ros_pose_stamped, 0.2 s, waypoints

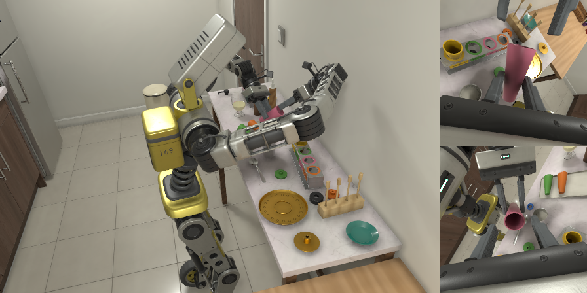R 400 -22 294, -58 50 -64, 78 57 -26, 60. L 346 26 236, 20 -72 -67, -79 -52 33, 33. Base. Camera -114 -1050 923, 19 79 -58, 95 -29 -8
right_pose: {position: {x: 0.4002, y: -0.0218, z: 0.2942}, orientation: {x: -0.455, y: -0.784, z: -0.075, w: 0.415}}
right_gripper: {position: 0.0601}
left_pose: {position: {x: 0.3462, y: 0.0258, z: 0.2363}, orientation: {x: 0.833, y: -0.375, z: 0.259, w: 0.314}}
left_gripper: {position: 0.0328}
base: {forward: 0.0000, left: 0.0000, turn_left: 0.000}

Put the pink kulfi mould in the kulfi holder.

right_pose: {position: {x: 0.3922, y: -0.0179, z: 0.2770}, orientation: {x: -0.454, y: -0.782, z: -0.076, w: 0.420}}
left_pose: {position: {x: 0.3464, y: 0.0259, z: 0.2361}, orientation: {x: 0.833, y: -0.374, z: 0.259, w: 0.314}}
left_gripper: {position: 0.0297}
